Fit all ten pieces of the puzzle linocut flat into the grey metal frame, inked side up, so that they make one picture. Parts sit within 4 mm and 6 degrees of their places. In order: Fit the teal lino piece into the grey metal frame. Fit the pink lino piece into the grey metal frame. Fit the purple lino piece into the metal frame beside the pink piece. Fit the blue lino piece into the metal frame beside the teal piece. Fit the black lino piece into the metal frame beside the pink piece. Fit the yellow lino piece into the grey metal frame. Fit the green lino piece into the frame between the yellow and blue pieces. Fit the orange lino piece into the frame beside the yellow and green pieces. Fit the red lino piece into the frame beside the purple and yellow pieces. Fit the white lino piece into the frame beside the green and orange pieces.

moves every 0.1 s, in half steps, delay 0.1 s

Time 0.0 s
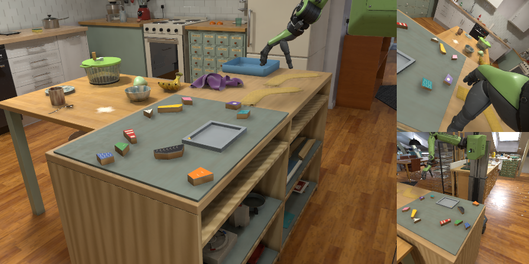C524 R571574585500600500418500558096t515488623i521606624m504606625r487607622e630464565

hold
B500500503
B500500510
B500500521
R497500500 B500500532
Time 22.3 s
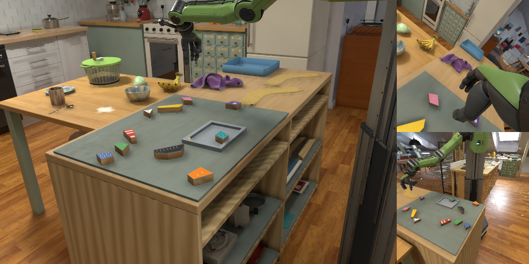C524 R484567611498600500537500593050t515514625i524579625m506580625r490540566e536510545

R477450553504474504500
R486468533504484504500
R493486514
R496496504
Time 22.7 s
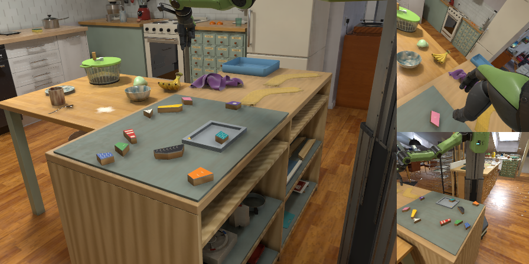C524 R480558621496600502521499598050t515514625i524579625m506580625r490540566e534504548

hold
hold
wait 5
R500502498
R500510498e500510500
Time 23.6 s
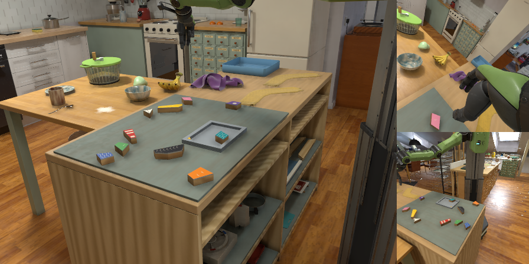C524 R479558621495600503521498598050t515514625i524579625m506580625r490540566e534504548

R500520500e500522500
R500532500e500532500
R500540500e500538500
R500550500e500542498
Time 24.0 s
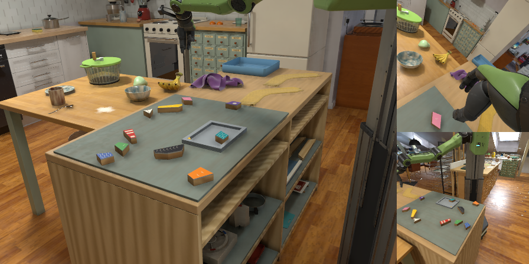C524 R479564621496600503521498598050t515514625i524579625m506580625r490540566e534511547

R500552500e498544498
R500548500e500544500
R498542500e500544500
R498544500e500544500
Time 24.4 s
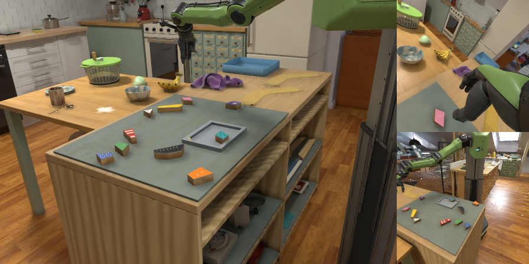C524 R480575621495600502521499598050t515514625i524579625m506580625r490540566e534521547

R498544500e500544500
R500544500e500544500
R500544500e500544500
R500544500e500544500
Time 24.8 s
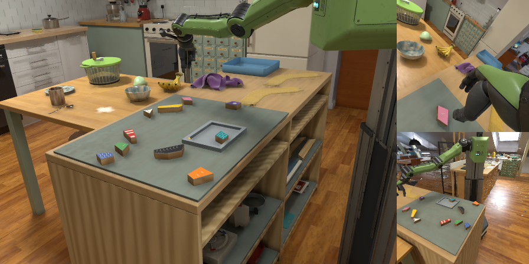C524 R479585621495600502521499598050t515514625i524579625m506580625r490540566e534531547

R500546498e500544500
R500544498e500542500
R498540500e500540500
R498542500e500542500
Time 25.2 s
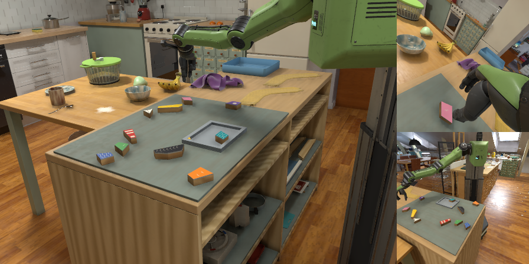C524 R479595621495600502521499598050t515514625i524579625m506580625r490540566e534540547

R500544500e500544500
R500546500e500544500
R500540500e500542500
R500532500e500540502
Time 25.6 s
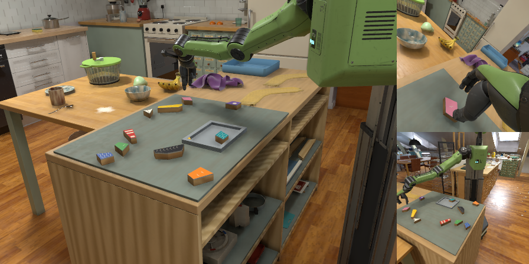C524 R479605621495600502521499598050t515514625i524579625m506580625r490540566e534550547

R500520500e500530502
R500510500e500514500
hold
hold
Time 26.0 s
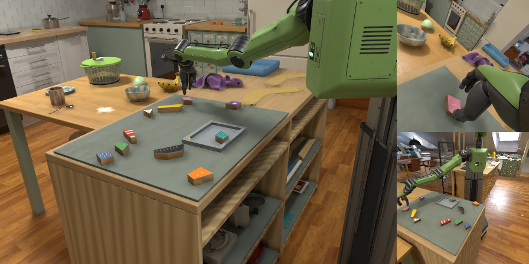C524 R479607622496600503521498598050t515514625i524579625m506580625r490540566e534554548

R500514498
R498528498498498502500
R496540498498498504500
R498542498498498506500t500505500i500496500m500496500
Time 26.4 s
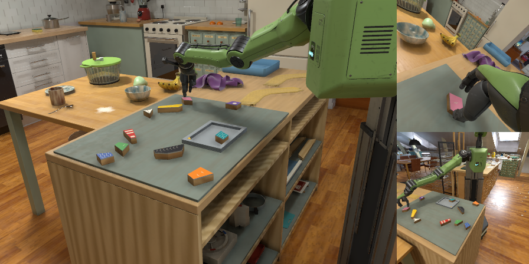C524 R479612621494600502520500598050t515514625i524579625m506580625r490540566e533554547

R500534498i500495500m500495500
R500522500500500504500t500505500i500495500m500495500
Rt500505500i500495500m500495500
Rt500505500i500495500m500495500
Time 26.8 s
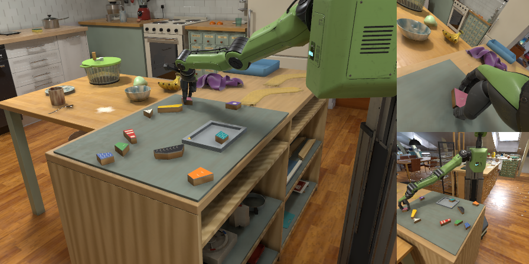C524 R479618621491600501519501598038t515520625i524573625m506574625r490540566e532555546

Rt500505500i500495500m500495500
Rt500502500i500499500m500499500
Rt501508498i499498499m500497499
Rt501514497i499495499m500495498r500500497
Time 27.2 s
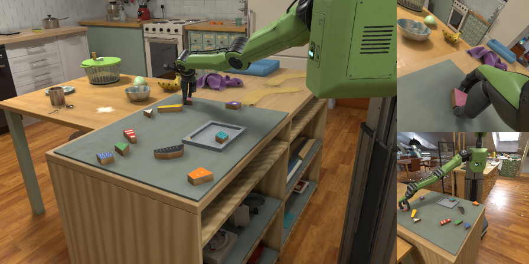C524 R479618621491600501519501598036t515521625i524571625m506573626r490540566e532555546

Rt501516496i499493498m500493497
Rr500500497
Ri499492499m500492498r500500497
R500492500
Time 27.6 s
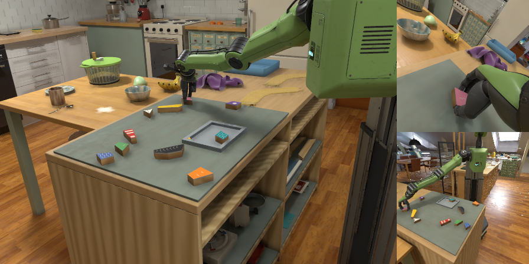C524 R479618621491600501519500598034t515523624i524571625m507572625r490541562e532555546

R500480500500500498500r500500497
R498466498502500496500
R496456492502498494500t501515497r500501497
R491456474503492490500
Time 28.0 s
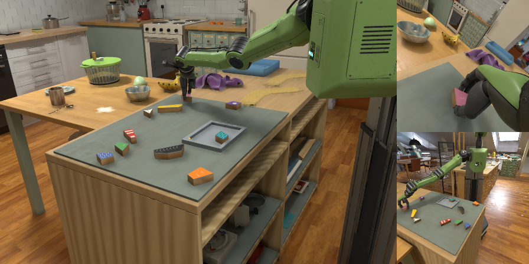C524 R478611621494600502519499598034t515522624i523571626m507572625r490541559e533555547

R486462455503486486500
R482478427503478484500r500501498
R481492405503472482500
R484500389503466484500
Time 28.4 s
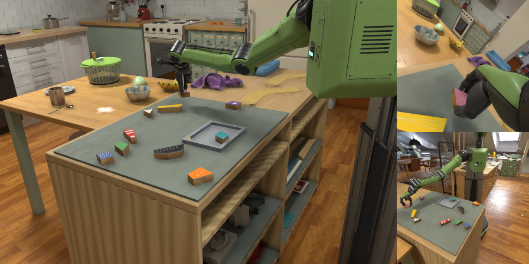C524 R475606606505600505503495600034t515522624i523571626m507572625r490542556e539563545

R488500378503464488500
R495500374504462492500
R499502372502462494500
R505502374500462494500
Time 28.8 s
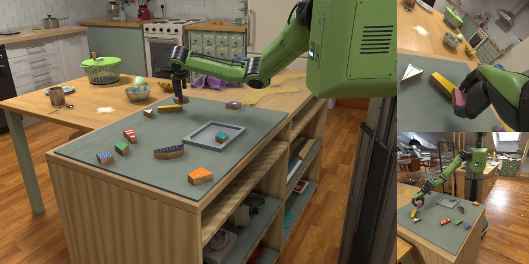C524 R474606580510599511475492596034t515522624i523571626m507572625r490542556e549574541

R509502373498462496500
R513504373496464500500
R519506373494464502500
R523506375492464502500
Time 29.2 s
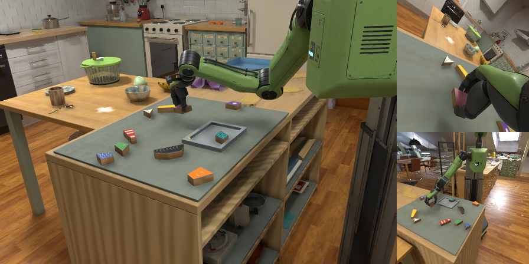C524 R478606553507599512449493586034t515522624i523571626m507572625r490542556e558582536

R527504374490464505500
R529504376488466505500
R534502380486468507500
R534500388486470507500
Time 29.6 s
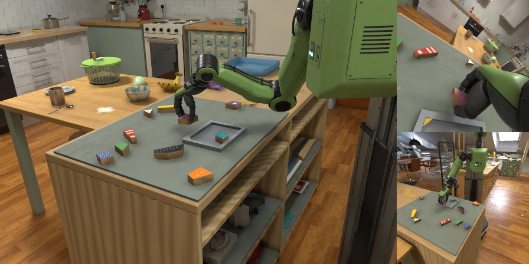C524 R485606527500600505429497570034t515522624i523571626m507572625r490542556e567590526

R531498404486474507500
R522498429488482505500
R514498453492488504500
R505500478
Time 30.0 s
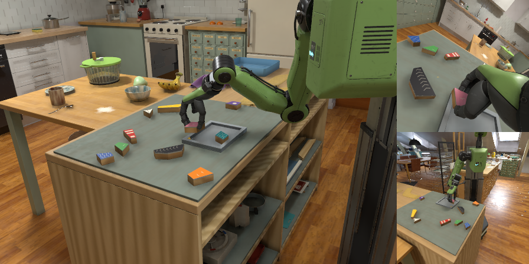C524 R490605512496600498420498559034t515522624i523571626m507572625r490542556e573595518

hold
hold
R500500498
B500500499
B500500490
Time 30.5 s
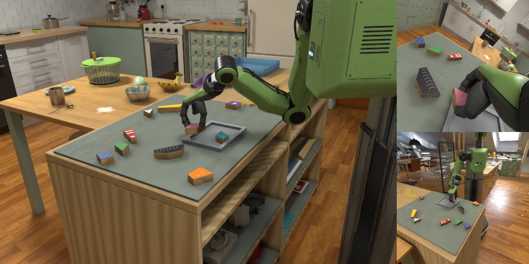C524 R490605511496600497419498559034t515522624i523571626m507572625r490542556e573595517

B500500475
B500500457
B500500444
R502500502 B501500436
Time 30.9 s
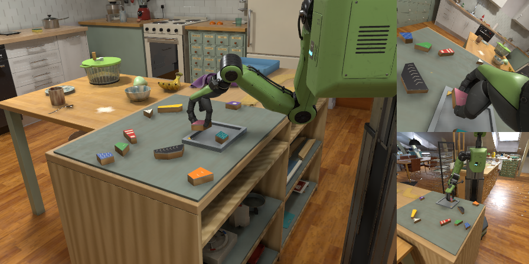C524 R499605522495600498427498568034t515522624i523571626m507572625r490542556e582595519

B501500435
B501500439
B500500449
B500500463
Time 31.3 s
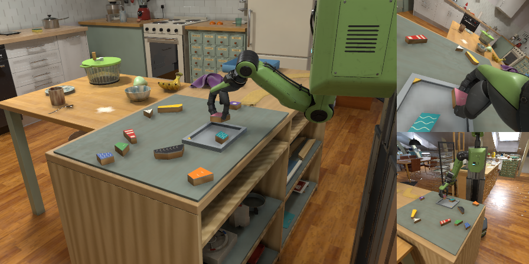C524 R515605538495600499440498580034t515522624i523571626m507572625r490542556e597595520

R499498498 B501500481
hold
R496500500
hold
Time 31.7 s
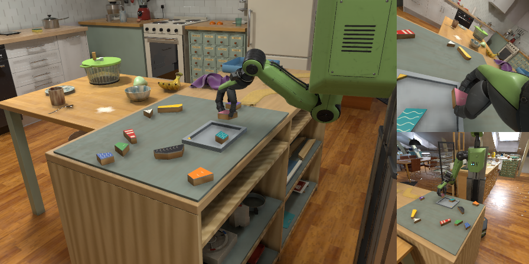C524 R518605540495600499443498582034t515522624i523571626m507572625r490542556e599595519

hold
hold
R497508499498500501500
R497516499499500503500
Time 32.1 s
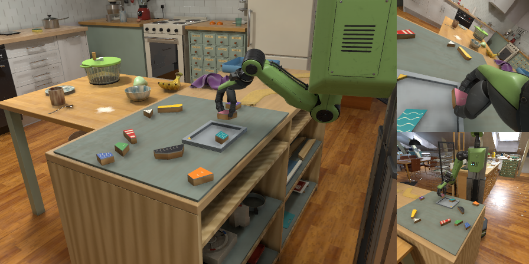C524 R518606540495600498443498582034t515522624i523571626m507572625r490542556e599595519

R497520499497502503500
R499522498497502503500
R499522498
R500518500498500501500
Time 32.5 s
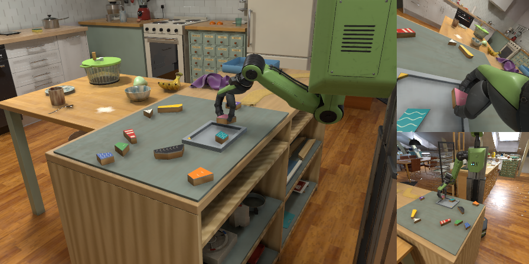C524 R518611540493600496443499582034t515522624i523571626m507572625r490542556e602596518

R498518501
R500518500
R500518500498500501500
R500518500
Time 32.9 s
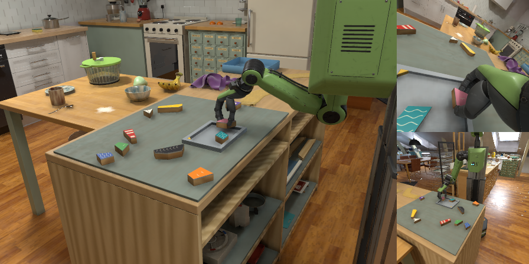C524 R518615540492600495444500583034t515522624i523571626m507572625r490542556e604596516

R501516502
R501510502
R500504500
hold
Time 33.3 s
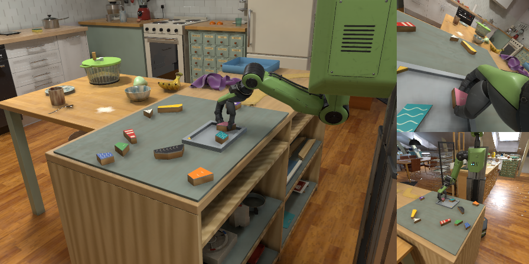C524 R518617540492600495443500582034t515522624i523571626m507572625r490542556e605596516

R500502500
Rt500515497i500493498m499492498r500501500
Rt500511498i500494498m499494498
Rt500504500i500498500m500498500r500500501
Rt500499500i499501500m501501500r500499500
Rt500498500i499502500m501502500
Rt500497500i500504500m500503500
Rt500496500i500504500m500504500
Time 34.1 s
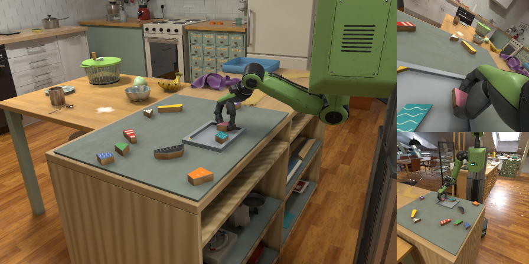C524 R518617540492600495443500582039t515519625i523573625m507574625r490542556e605596516

Rt500494500i500507500m499507500r500499504
Rt500496500i500505500m499508500r500498507
Rm499507500r500499508
Rr500499506
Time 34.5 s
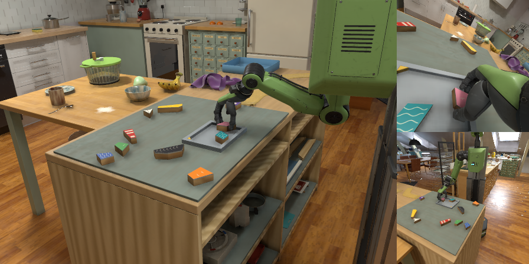C524 R518617540492600495443500582049t515514625i523579625m506579625r490540562e605596516

Rm499505501
Rm500504501
Rr500500501
hold
Rm500502501
hold
R499494498m500501501
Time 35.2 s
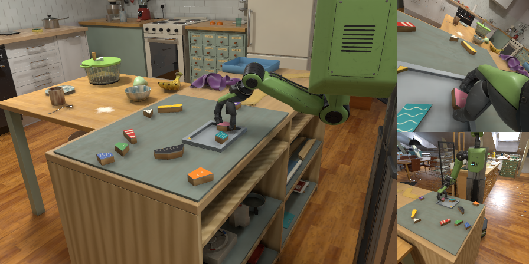C524 R518617540492600495443500582051t515514625i523579626m506582625r490540566e605596516

R499486498
R497480499502500499500m500498500
R498478501t500499500i500501500
R501476513503506497500
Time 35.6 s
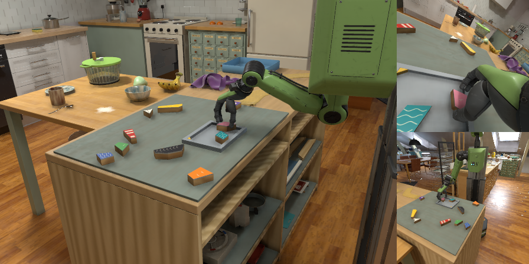C524 R518614540492600496444499583051t515514625i523580626m506582626r490540566e603596517

R504474531502514495500
R505480556501526493500
R509490581503536490500
R512496599503546490500
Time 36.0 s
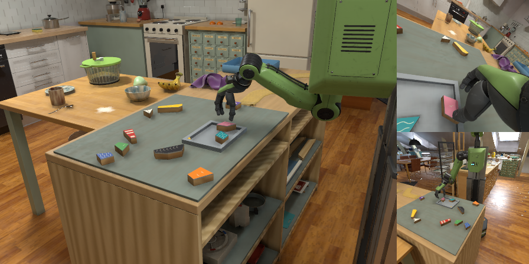C524 R519609549496600498456500590052t515513625i523580625m506581626r490540566e598592526

R517500612503554490500
R522500614503556492500
R524498613504556494500
R528496612505558496500
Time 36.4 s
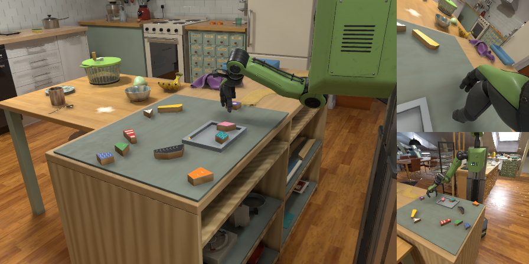C524 R523609573502600500494500600052t515513625i523580625m506581626r490540566e592585538

R532494606506556498500
R531492593504550499500
R530492580504544500500
R523494557504532500500
